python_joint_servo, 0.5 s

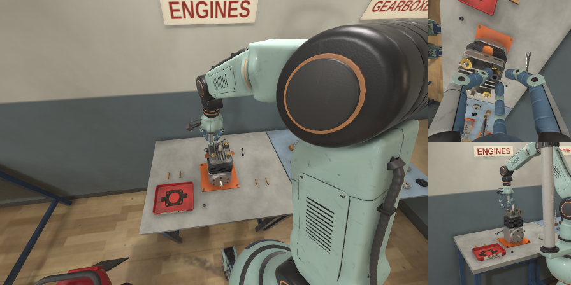R joints -18 18 98 -2 58 30, 458 152 269, 0 1 -100, 98 -19 0, 25, tips 0 -23 148, 17 10 147, -16 9 147. Torso joints 296. Base. Head -8 50. Camera 47 199 744, 64 -9 -76, -14 -99 0
arm.servo_j([-0.320, 0.312, 1.706, -0.035, 1.018, 0.532])
arm.gripper.move(0.025)
arm.move_thumb(0.000, -0.023, 0.148)
arm.move_index(0.017, 0.010, 0.147)
arm.move_middle(-0.016, 0.009, 0.147)
torso.move(0.296)
base.move(0.000, 0.000, 0.000)
head.move(-0.140, 0.871)

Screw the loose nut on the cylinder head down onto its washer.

arm.servo_j([-0.350, 0.255, 1.796, -0.041, 0.981, 0.567])
arm.gripper.move(0.021)
arm.move_thumb(0.000, -0.019, 0.146)
